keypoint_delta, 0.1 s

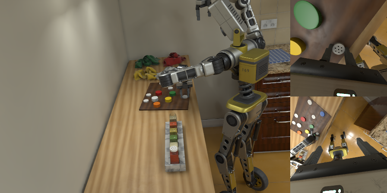R 362 456 2053, 0 100 0, 76 0 65, 110. L 166 950 1828, 0 100 0, 100 0 8, 37. Base. Camera 974, -6 45 89, 99 13 0

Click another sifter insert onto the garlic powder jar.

R500500500 L498489498491500499511500500 B500500500
